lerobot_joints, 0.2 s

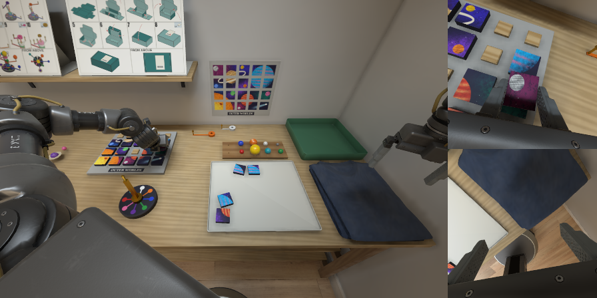R joints 125 20 -125 83 -72 35 149, 589 -232 271, 0 0 -100, 0 -100 0, 110. L joints 97 76 -122 104 -43 -39 -37, 518 609 60, 52 37 -77, 58 -82 -1, 44. Torso joints 708. Base. Head 29 43. Camera 123 40 609, 64 35 -68, 48 -88 0
{"right_j1.pos": 124.5, "right_j2.pos": 19.8, "right_j3.pos": -125.4, "right_j4.pos": 83.4, "right_j5.pos": -71.9, "right_j6.pos": 34.6, "right_j7.pos": 149.0, "right_grip.pos": 100, "left_j1.pos": 96.7, "left_j2.pos": 76.4, "left_j3.pos": -121.5, "left_j4.pos": 104.2, "left_j5.pos": -42.8, "left_j6.pos": -38.6, "left_j7.pos": -37.2, "left_grip.pos": 40, "t1.pos": 707.7, "forward.pos": 0.0, "left.pos": 0.0, "turn_left.pos": 0.0, "pan.pos": 28.6, "tilt.pos": 43.0}

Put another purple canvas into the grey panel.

{"right_j1.pos": 124.5, "right_j2.pos": 19.8, "right_j3.pos": -125.4, "right_j4.pos": 83.3, "right_j5.pos": -71.9, "right_j6.pos": 34.6, "right_j7.pos": 148.9, "right_grip.pos": 100, "left_j1.pos": 96.0, "left_j2.pos": 81.3, "left_j3.pos": -120.6, "left_j4.pos": 96.2, "left_j5.pos": -35.9, "left_j6.pos": -30.1, "left_j7.pos": -50.4, "left_grip.pos": 38, "t1.pos": 707.7, "forward.pos": 0.0, "left.pos": 0.0, "turn_left.pos": 0.0, "pan.pos": 28.5, "tilt.pos": 43.0}
